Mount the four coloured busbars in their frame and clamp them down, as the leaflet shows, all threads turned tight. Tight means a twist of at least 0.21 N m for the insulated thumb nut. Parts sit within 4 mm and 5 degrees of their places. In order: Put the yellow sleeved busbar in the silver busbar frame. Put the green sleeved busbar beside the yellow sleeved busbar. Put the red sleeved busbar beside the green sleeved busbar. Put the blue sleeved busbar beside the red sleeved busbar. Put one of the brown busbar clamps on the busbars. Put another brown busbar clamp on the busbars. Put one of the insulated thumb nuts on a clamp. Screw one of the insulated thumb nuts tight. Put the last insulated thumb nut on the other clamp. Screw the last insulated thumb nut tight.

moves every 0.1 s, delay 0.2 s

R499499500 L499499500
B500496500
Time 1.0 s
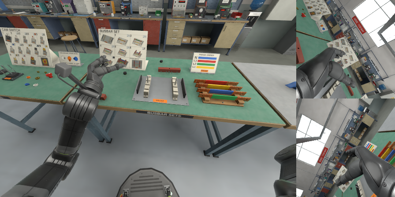C548 R581508307429483568569504573096t515488623i521606624m504606625r487607622l472604602e622590263 L463550347562492578578494437096t515512623i521394624m504394625r487393622l472396602e414616269

B499487500
B499475500
L504499499 B499463500
B498453500
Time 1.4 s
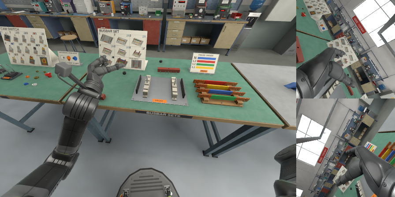C548 R581507307429483568569503573096t515488623i521606624m504606625r487607622l472604602e624590263 L464550347562492578578494437096t515512623i521394624m504394625r487393622l472396602e416616269

R504501500 B497447500
B497444501
B498443501
B498445500
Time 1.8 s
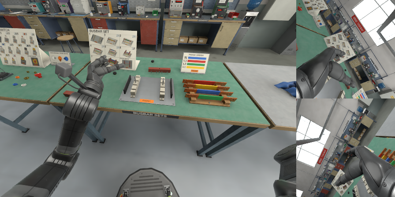C548 R581508307429483568569504573096t515488623i521606624m504606625r487607622l472604602e622590263 L463550347562492578578495437096t515512623i521394624m504394625r487393622l472396602e414616269

B498452500
B498460500
B499470500
B499483500
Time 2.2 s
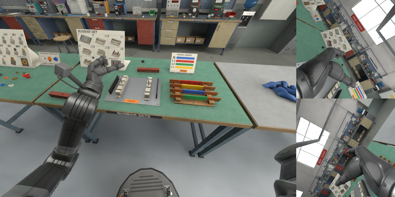C548 R581508307429483568569504573096t515488623i521606624m504606625r487607622l472604602e621589263 L463550347562492578578495437096t515512623i521394624m504394625r487393622l472396602e412616268

hold
hold
hold
hold
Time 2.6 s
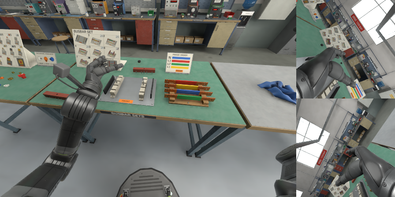C548 R580508307429483568569503573096t515488623i521606624m504606625r487607622l472604602e622589263 L462550347562492578578494437096t515512623i521394624m504394625r487393622l472396602e413616268

hold
hold
hold
hold
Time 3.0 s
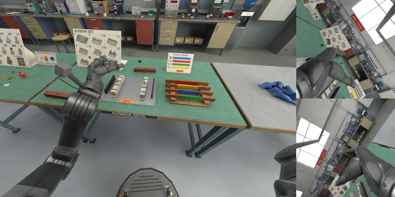C548 R581508307429483568569504573096t515488623i521606624m504606625r487607622l472604602e622590263 L463550347562492578578495437096t515512623i521394624m504394625r487393622l472396602e414616269

R497507508499498497500t500501501i500499501m500498500r500498500l500499501
R497517516498497493500t500505501i500498501m500499500r500495500l500496502
R497522520497496492500t500517504i500491503m500495501l500497502
R497522521497496492500t500506501i500494501m500496500r500497500
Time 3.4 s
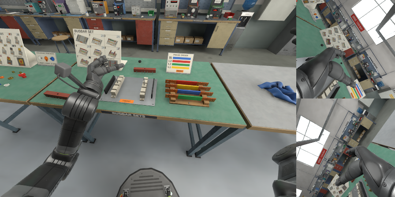C548 R581512311426487567567502574096t515490623i521604625m504605625r488604622l472603603e620593263 L463550347562492578578494437096t515512623i521394624m504394625r487393622l472396602e414616269

R496522521497495491500t500502500m500495500r500496500
R496522521497495491500t500498498i500498499m500496499r500495500l500497501
R496521520498496491500t500500499i500498499m500496500r500495500l500497502
R496522520498496492500t500504500i500496500m500495500r500495500
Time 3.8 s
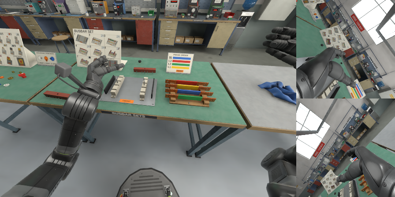C548 R579522320421500561561497579087t515497625i521597626m504600625r488599622l472600604e616600262 L463550347562492578578494437096t515512623i521394624m504394625r487393622l472396602e414616269

R496522521497496492500i500496500m500495500r500496500l500496502
R496522521497496491500t500505500i500495500m500495500r500495500l501494503
R496522521497496491500t500504500i500496500m500495500r500496500
R495523520497496491500t500505500m500498500r500495500e497504499
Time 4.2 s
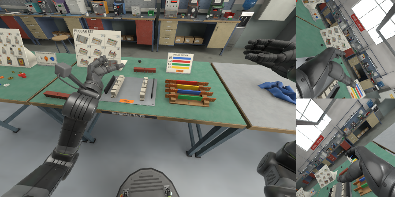C548 R578532329418512556555492583077t515501625i521592626m504594625r488593622l472595607e614604259 L463550347562492578578494437096t515512623i521394624m504394625r487393622l472396602e414616269

R495522520497496491500t501517500i500491500m500495500r500496500l500496501
R496522521497496492500t500504500i500496500r500496500l500496501
R496521521497496492500t500503500i500496500m500495500r500496500l500496500
R496521521497496491500t499499500i500497500m500495500r500495500l499499499
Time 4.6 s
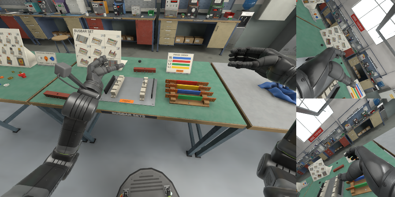C548 R577543337417525550549490587059t516513625i521585626m504589625r488588622l473587610e613605259 L463550347562492578578494437096t515512623i521394624m504394625r487393622l472396602e414616269

R496521520497496491500i500496500m500495500r500495500l499501499
R495522520497496491500t500503500i500495500m500495500r500495500l499502499
R495522520498496491500t500503500i500496500m500495500r500496500l499503498e498498506
R496522521498496492500t500503500i500495500m500495500r500495500l499501498
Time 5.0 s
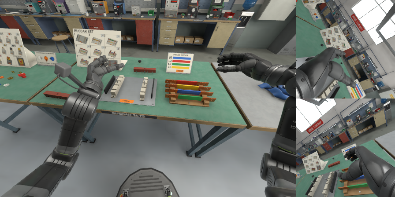C548 R575553346418538542541488590055t515512625i521581626m504583625r488582622l473582611e614603260 L463550347562492578578494437096t515512623i521394624m504394625r487393622l472396602e414616269

R495522521497496492500t500503500i500496500m500495500r500495500l499508498
R495522520497496491500t500504500i500495500m500495500r500495500
R496521520497496491500t500504500i500496500m500495500r500496500
R496521521497496491500t500504500i500494500m500495500r500495500
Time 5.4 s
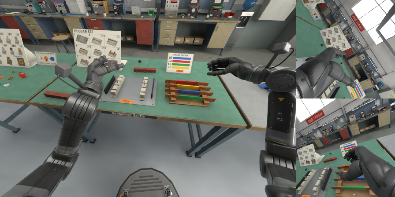C548 R574564355421550535533487593046t515515625i521576626m504577625r488576622l472589609e614602263 L463550347562492578578494437096t515512623i521394624m504394625r487393622l472396602e414616269

R495521520498496491500t500505500m500495500r500496500
R494522520498496491500t500505500i500494500m500495500r500495500e493498514 L499499499
R494522520497496492500t500505500m500495500r500496500
R495522521497496492500t500505500i500495500m500495500r500495500
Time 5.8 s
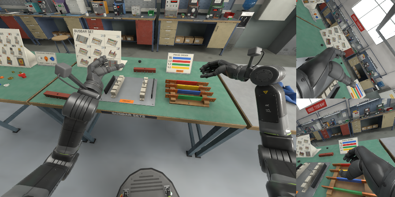C548 R572574364426561528525487596034t515521625i521570626m504571625r488571622l472590609e612600268 L463550347562492578578494437096t515512623i521394624m504394625r487393622l472396602e414616269

R496522520498496491500t500505500m500495500r500496500
R495522520498496491500t500505500i500495500m500495500r500495500
R495526518498496492500t500505500
R496530515498497493500t500504499m500499500
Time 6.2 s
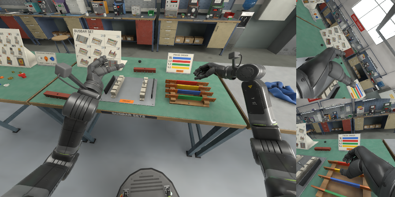C548 R571585373433571520517488598023t515526625i521565626m504565625r488566622l472590609e609597275 L463550347562492578578494437096t515512623i521394624m504394625r487393622l472396602e414616269

R497526509499498496500t501511497i500494498m500497499e492507503
R498519503t500502500i500500499m500499500l500499500e494508499
R499510500t500502499i500498499l500493500e497505498
R500502499t500505498i500497499m500498499l500488500
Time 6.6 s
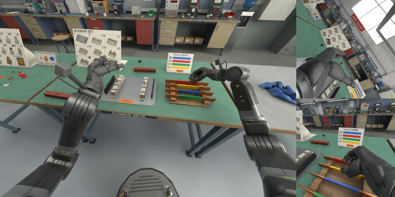C548 R570597378437576516513490599011t516535623i521559624m504562625r488563622l472590609e606599277 L463550347562492578578494437096t515512623i521394624m504394625r487393622l472396602e414616268

Rt501511497i500494499m500497499l500484500
Rt501509497l500484500
Rt500505499i500498500l500487500
Rt499490503i500507502m500503501
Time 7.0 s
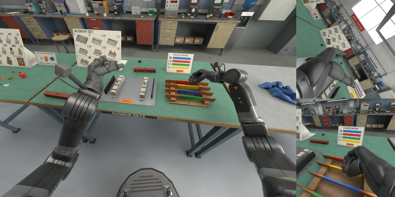C548 R570598378437576516513489599001t516542621i521555624m504559624r488563622l472572609e606600276 L463550347562492578578494437096t515512623i521394624m504394625r487393622l472396602e414616269

hold
Rt499490503
hold
R499499499
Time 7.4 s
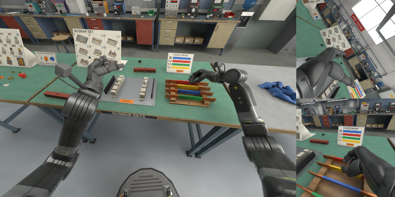C548 R570598378437576516513489599014t515533624i521562625m504562625r488563622l472565609e606600276 L463550347562492578578494437096t515512623i521394624m504394625r487393622l472396602e414616268

R498498498
hold
R499498498500500499500
hold
hold
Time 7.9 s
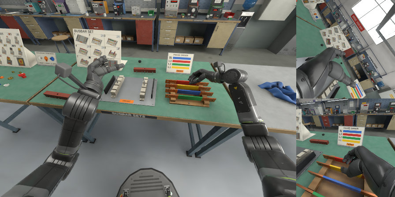C548 R570598378437576516513489599016t515531624i521562625m504562625r488563622l472565609e606600276 L463550347562492578578494437096t515512623i521394624m504394625r487393622l472396602e414616268

R499506500
R498514500
R498520500
R499519500t500503500i500497500m500498500r500497500l500497500
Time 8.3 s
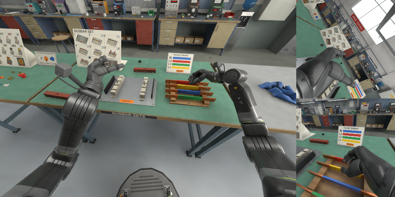C548 R570600378437576516513489599016t515531624i521562625m504562625r488563622l472565609e606601276 L463550347562492578578494437096t515512623i521394624m504394625r487393622l472396602e414616269

R500515499t500505500i500495500m500495500r500495500l500495500
R500511498t500505500i500494500r500495500l500495500
R499505498t500505500i500494500m500495500r500495500l500495500
R499501499t500505500i500494500m500495500r500495500l500495500
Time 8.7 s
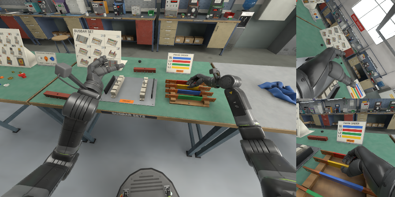C548 R570608378437576516513489599009t515534624i521559626m504559625r488560622l472561609e605603273 L463550347562492578578494437096t515512623i521394624m504394625r487393622l472396602e414616268

Rt500505500i500499500m500495500r500495500l500495500
Rt500500499i500500499m500495500r500495500l500495500
Rt500506498i500494498m500499499r500494500l501494500
Rt501514495i499489497m500497498r500498499
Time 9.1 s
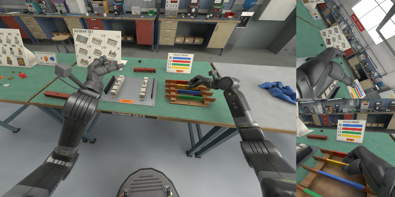C548 R570609378437576516513489599003t515537625i521556626m504555626r488554622l472555609e605603273 L463550347562492578578494437096t515512623i521394624m504394625r487393622l472396602e414616269

R499497498t502522492i499486496m500496497r500497498
R499486498t502523491i499487495m500495497r501496498e499498504
R499473499r501496498l501497499
R498457499i499486494m500494497
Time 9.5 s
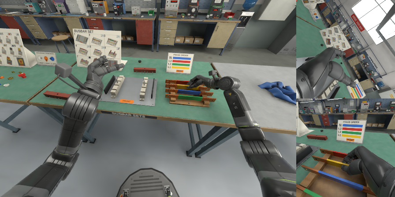C548 R570609378438576516512490599001t515538624i521554626m504554625r487553622l472552610e605603274 L463550347562492578578494437096t515512623i521394624m504394625r487393622l472396602e414616268

R495450498t503523491m500495498
R483453497r500499500
R469462496e491491518
R456477494500499500500e484500516
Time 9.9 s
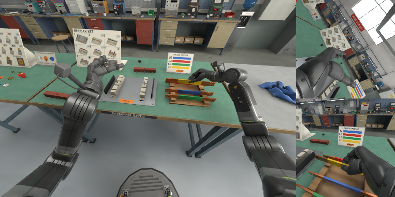C548 R568592378438576516513489599001t515538625i522554626m503553625r488551621l472550609e606596279 L463550347562492578578494437096t515512623i521394624m504394625r487393622l472396602e414616268

R449490493e481505513
R447496493e480507512
R448497493501499500500e478507512
R448497493m501496498r500498499l499500500e476506513
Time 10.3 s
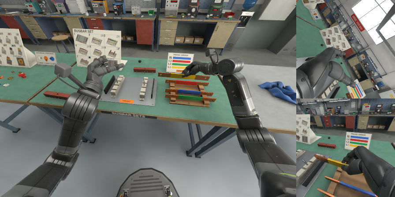C548 R549585376438577516512490599001t515538625i522554626m503553625r488552622l472550609e599598285 L463550347562492578578494437096t515512623i521394624m504394625r487393622l472396602e414616268

R448497493500499501500e474505513
R447498493500499501500e472504513
R447498493e470503513
R448497493501499500500e469502513
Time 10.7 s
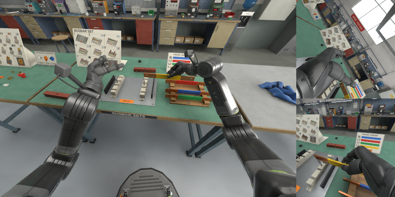C548 R527585373437576515511489599001t515538625i522554626m504553625r487552622l471550609e588600291 L463550347562492578578494437096t515512623i521394624m504394625r487393622l472396602e414616268

R449497493e468501513
R448498493500499500500e466500512
R449497493500499500500e465499511
R448497492501499500500t502524490l501499500e471493511
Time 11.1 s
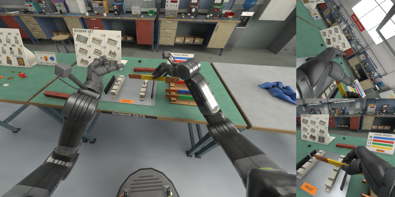C548 R504585371437576515510489599001t515538625i522554626m504553625r487552622l471550609e574601296 L463550347562492578578494437096t515512623i521394624m504394625r487393622l472396602e414616268

R449498493501499500500e482484514
R451503493501499500500e489478515
R458511494e492480513
R471521495e499486508
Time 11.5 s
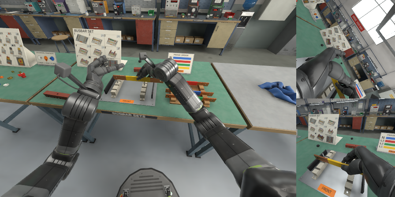C548 R482585369437576514508488599001t515538625i522554626m504553625r487552622l472550610e565595302 L464550347562492578578494437096t515512623i521394624m504394625r487393622l472396602e415616268

R485528497e506494503
R496526499e507501499
R501518499
R502508499
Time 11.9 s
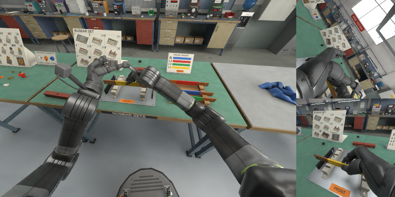C548 R470595367437576514508488599001t515538625i522554626m504553625r487552621l472550610e566592303 L464550347562492578578494437096t515512623i521394624m504394625r487393622l472396602e415616268

hold
R501498499
Rt501523490m500497498
hold
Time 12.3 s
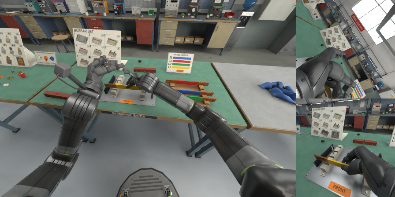C548 R470599367437576515508488599001t515538625i522554626m504553625r487552622l472550610e566593303 L464550347562492578578494437096t515512623i521394624m504394625r487393622l472396602e415616268

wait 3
R502497498
hold
R502497499
hold
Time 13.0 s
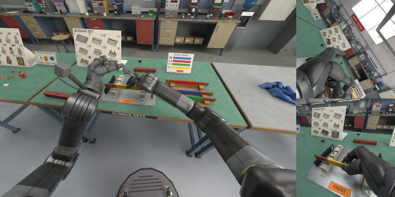C548 R471599367437576515508488599001t515538625i522554626m504553625r487552622l472550610e566593303 L464550347562492578578494437096t515512623i521394624m504394625r487393622l472396602e415616268

hold
R501499499500499500500
R501501499499499501500
R501503499499499502500
R502503500500499502500
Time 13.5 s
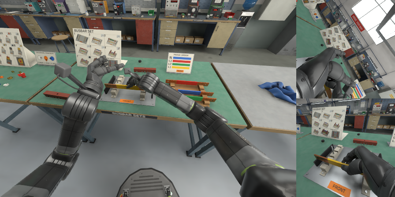C548 R471600367436576513507488599001t515538625i522554626m504553625r487552622l472550610e567593302 L464550347562492578578494437096t515512623i521394624m504394625r487393622l472396602e415616268

R502503500500499501500
R501503499
R500503498
R500503498
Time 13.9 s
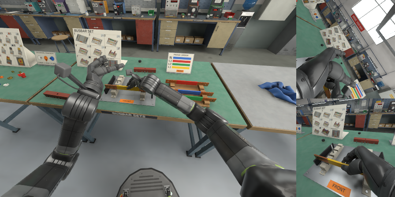C548 R471602367435575512506489599001t515538625i522554626m504553625r487552622l472550610e567595302 L464550347562492578578494437096t515512623i521394624m504394625r487393622l472396602e415616268

R501503499
R501503499
R501503499
R501502499
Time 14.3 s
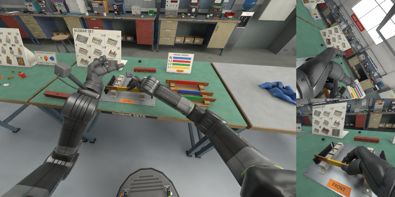C548 R471605367435575512506489599001t515538625i522554626m504553625r487552622l472550610e567596301 L464550347562492578578494437096t515512623i521394624m504394625r487393622l472396602e415616268

hold
hold
Rt501523491i498485494m500497500l501499499
Rt501522491
R501499499t500511497i499493498m500499500r500499500
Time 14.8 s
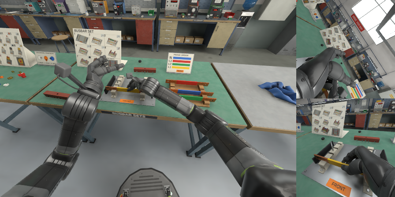C548 R471606367435575512506489599001t515538624i521554626m504554625r487552622l472550609e567596301 L464550347562492578578494437096t515512623i521394624m504394625r487393622l472396602e415616268

Rt500499500i501500500m500500499r500501500l500500501
Ri501501500m500501499l500501501
Rt500499499i501502499m500502499r500502500l500502500
Rt500499500i500502500m500503500r500503500l500504500
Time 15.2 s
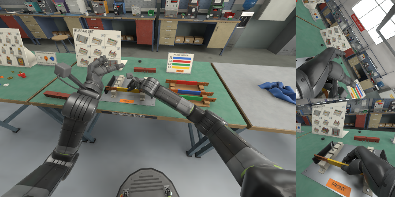C548 R471606367435575512506489599004t515536625i522556627m504554625r487552622l472550610e567596301 L464550347562492578578494437096t515512623i521394624m504394625r487393622l472396602e415616268

Rt500497500i500503500m500504500r500504500l500505500
Rt500493500i500508500m500507501r500508500l500513500
Rt500495499i499506499m500506500r500509500l500510500
Rl500507499
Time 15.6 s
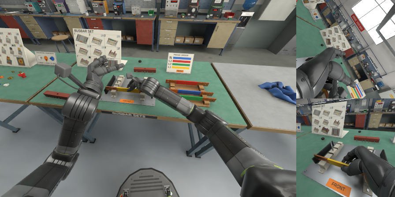C548 R471606367435575512506489599011t515533625i522559626m504559625r487557622l472556610e567596301 L464550347562492578578494437096t515512623i521394624m504394625r487393622l472396602e415616268

Rl500504499
hold
hold
Rt500500501
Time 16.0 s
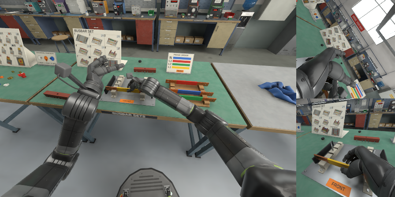C548 R471606367435575512506489599018t515530624i521564625m504563625r487564622l472565609e567596301 L464550347562492578578494437096t515512623i521394624m504394625r487393622l472396602e415616268

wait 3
R500497499
R500486499
R501473499
R505461499
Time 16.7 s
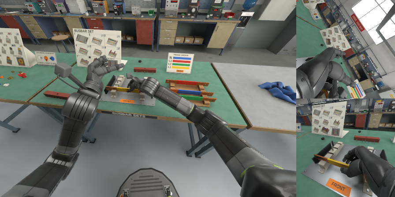C548 R470605367435575512506489599018t515530625i521564625m504563625r487564622l472565609e567595301 L464550347562492578578494437096t515512623i521394624m504394625r487393622l472396602e415616268

R511457497500500499500
R526463495500500498500e517484505
R541476493500501498500i500499500e530492497
R550489493499501498500e539496491
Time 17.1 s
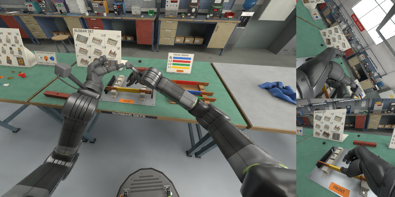C548 R474589367436575512506489599018t515530625i521564625m504563625r487564622l472565609e571588305 L464550347562492578578494437096t515512623i521394624m504394625r487393622l472396602e415616268

R553496492499501497500e542498487
R553499491499501497500
R552499491500501497500t500501500r500499500
R553499492500501497500
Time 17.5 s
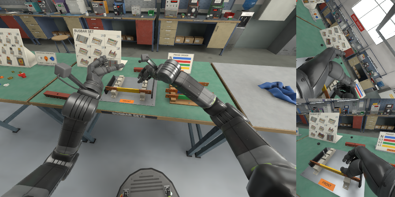C548 R495585364439578513508489599017t515530625i521563625m504563625r487564622l472565609e588586300 L463550347562492578578494437096t515512623i521394624m504394625r487393622l472396602e414616268

R552499492499501497500
R552498492499501496500
R552498491499501497500
R553499492500501497500
